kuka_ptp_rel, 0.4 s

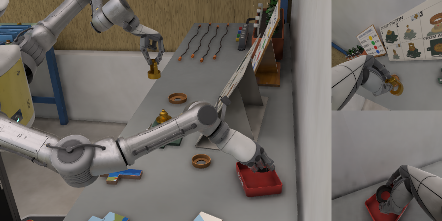R joints 70 40 -42 56 -142 63 -90, 905 -226 884, 45 39 -81, 64 -77 -1, 34, tips 13 16 134, 17 84 135, 7 48 68, -11 47 60. L joints 113 76 -93 134 79 -87 108, 565 233 1027, 0 0 -100, -89 -46 0, 9, tips 17 -39 134, 26 -63 135, 8 -63 135, -11 -47 60. Torso joints 562. Base. Camera 755 -1181 1557, -10 88 -46, 99 7 -7

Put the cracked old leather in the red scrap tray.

R: PTP_REL {A1 -2.86, A2 -1.52, A3 0.97, A4 -0.64, A5 -2.57, A6 -2.32, A7 0.47}
R: GRIP(18.4)
L: PTP_REL {A1 -0.30, A2 -0.02, A3 -0.16, A4 0.24, A5 -0.43, A6 0.14, A7 0.30}
L: GRIP(0.0)
L: SET_thumb({thumb_x 0.0, thumb_y -0.1, thumb_z 0.0})
SET_torso({t1 3.2})
